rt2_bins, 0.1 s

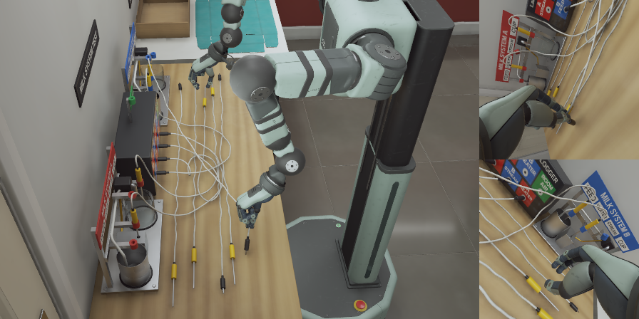R 457 -280 85, -1 -2 -100, 100 -4 0, 21, tips 12 22 104, 20 56 105, 5 56 105, -8 34 55. L 349 309 64, 0 33 -94, -100 -1 0, 0, tips 13 -35 105, 15 -43 106, 6 -38 53, -9 -36 47. Base. Camera 437 1113 1039, -6 -73 -68, -100 7 1

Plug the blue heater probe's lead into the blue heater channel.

0 128 128 128 128 128 128 188 128 128 128 128 128 128 128 128 128 128 128 128 128 119 120 128 128 128 255 128 128 128 128 128 128 128 128 128 128 128 128 128 128 128
